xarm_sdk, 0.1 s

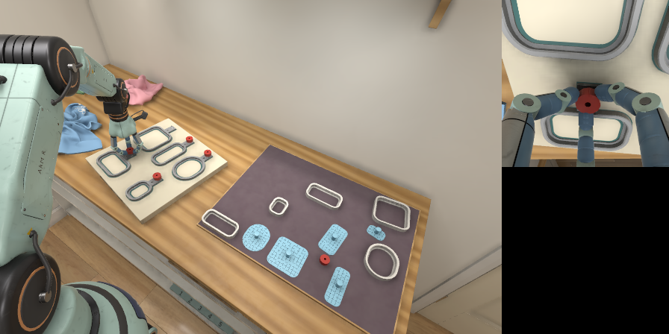R 459 415 872, -4 7 -100, -62 -79 -3, 21, tips 0 -16 146, 18 10 146, -15 10 145. Base. Camera 78 -337 1551, 60 34 -72, 53 -85 4
arm.set_servo_cartesian([458.9, 414.6, 872.3, -178.3, 3.9, -38.0])
arm.set_gripper_position(124)
arm.move_thumb(0.0, -16.1, 145.9)
arm.move_index(18.2, 10.0, 145.9)
arm.move_middle(-15.3, 9.7, 145.4)
base.move(0.0, 0.0, 0.0)

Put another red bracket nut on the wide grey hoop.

arm.set_servo_cartesian([458.8, 414.6, 872.2, -178.3, 3.9, -38.0])
arm.set_gripper_position(46)
arm.move_thumb(0.0, -17.2, 145.9)
arm.move_index(19.3, 10.0, 146.0)
arm.move_middle(-16.3, 10.6, 145.4)
base.move(0.0, 0.1, 0.0)
